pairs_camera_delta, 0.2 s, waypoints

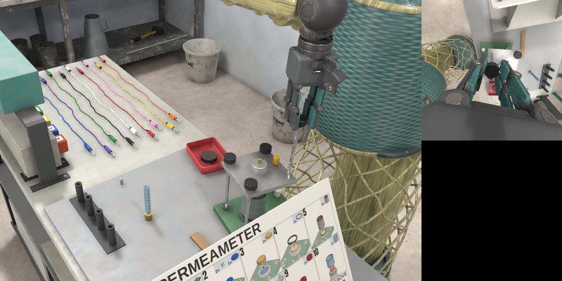R 188 -51 897, -4 81 59, -98 9 -19, 27. Base. Camera 840, 4 -81 -59

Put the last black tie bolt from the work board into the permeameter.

position x=-2 y=+26 z=+20 grip=-6 | base forward=+1 left=+0 turn_left=+0.0
